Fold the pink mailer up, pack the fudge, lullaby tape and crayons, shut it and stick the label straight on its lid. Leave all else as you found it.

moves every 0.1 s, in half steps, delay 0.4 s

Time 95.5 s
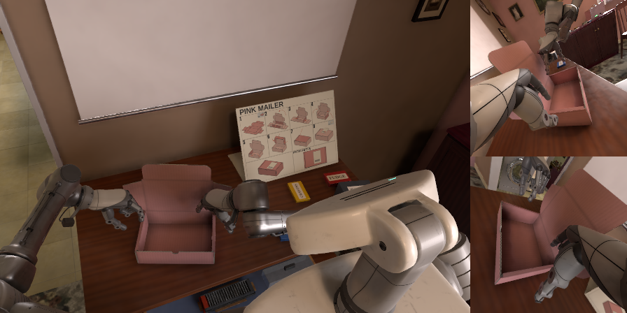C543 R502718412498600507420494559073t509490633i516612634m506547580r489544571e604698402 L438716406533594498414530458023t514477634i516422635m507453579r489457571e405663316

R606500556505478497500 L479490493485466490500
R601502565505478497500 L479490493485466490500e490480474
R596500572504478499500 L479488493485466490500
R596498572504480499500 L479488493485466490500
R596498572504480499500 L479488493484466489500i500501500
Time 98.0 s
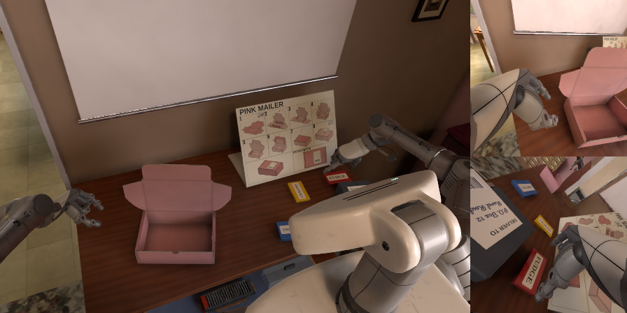C543 R617731485493597523403498476074t509490633i516612634m506547580r489544571e664657401 L417703403563577510516500401023t514477634i517422636m507453580r489457571e397638289

R500500498
L502498498
R501498496 L503498496
hold
hold
hold
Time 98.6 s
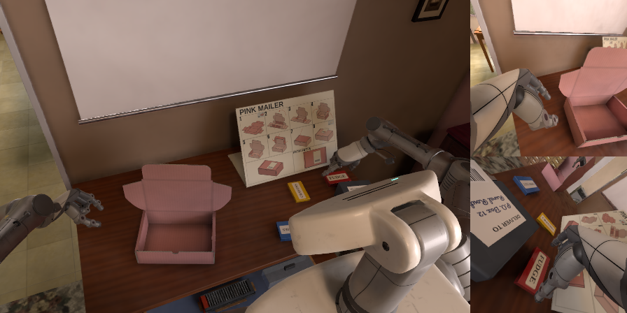C543 R617733485494597524403500476074t509490633i516612634m506547580r489544571e663658401 L417703403563577510516500401023t514477634i517422636m507453580r489457571e397638289

hold
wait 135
R508512499
R514526500500500502500
R512536498
R504536499
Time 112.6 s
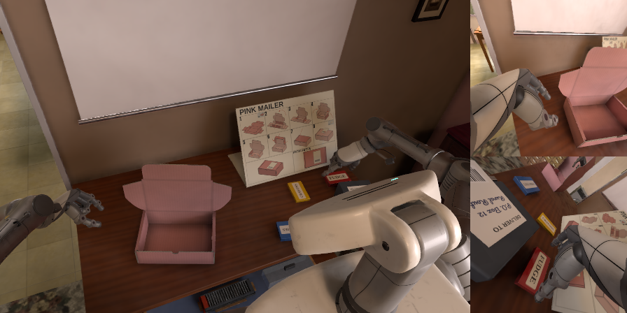C543 R617733484494597524403500476074t509490633i516612634m506547580r489544571e663658401 L418703403563577510516500401023t514477634i517422636m507453580r489457571e397638289

R500530498
R500518498
R501508496
hold
hold
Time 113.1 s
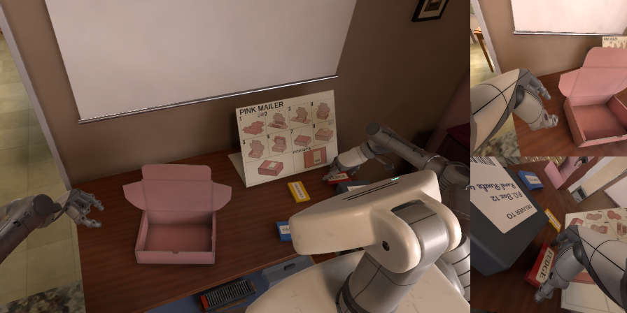C543 R619740485493597523403498476074t509490633i516612634m506547580r489544571e661662402 L418703403563577510516500401023t514477634i517422636m507453580r489457571e397638289

R500498498
hold
hold
R500496498
hold
R500496498
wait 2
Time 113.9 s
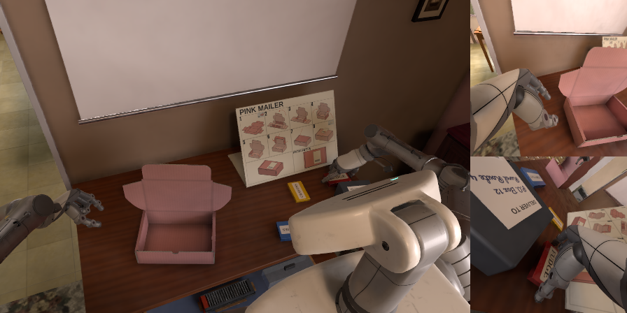C543 R619742485493597523403499476074t509490633i516612634m506547580r489544571e660664402 L418703403563577510516500401023t514477634i517422636m507453580r489457571e397638289

hold
Rt500504501i500495501
Rt501507501i500492501
Rt501507501i500492501
Ri500495500
Rt500503501i500496501
Rt500509502i500491502m500500497r500500498
Rt500515502i500486502r500500497
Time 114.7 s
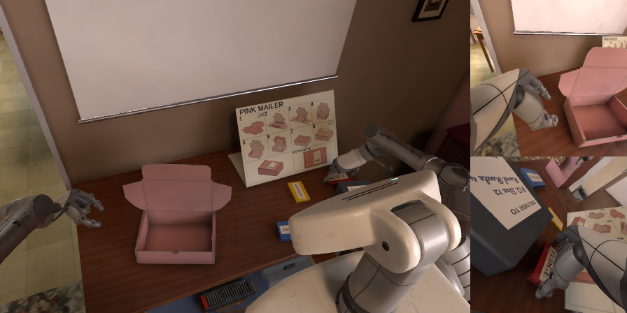C543 R619742485493597523403499476065t509495634i516605635m506547580r489544571e660664402 L418703403563577510516500401023t514477634i517422636m507453580r489457571e397638289

Rt500515502i501485502m500500496r500500497
Rt500514502m501500497r500500497
Rt500514502m501500497r500500497
Rt500514502m500500497r500500497
Rt500514502m500500497r500501497
R500496498t500514502m500500497r500501497
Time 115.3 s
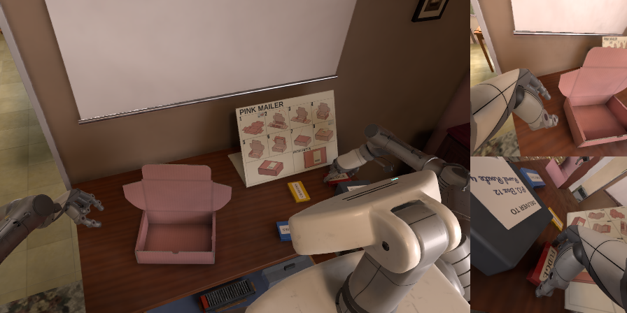C543 R619742485493597523403499476063t510496634i517603636m506547576r489544568e660664402 L418703403563577510516500401023t514477634i517422636m507453580r489457571e397638289

R500460498t500514502m500500497r500501497
R500414498t500514501i500486501m500500497
R495384493500500500500t500514501m500501497r500501498e531436495
R485384481t500514502e532434493
R462418459500502500500t500515502m500501499r500501499
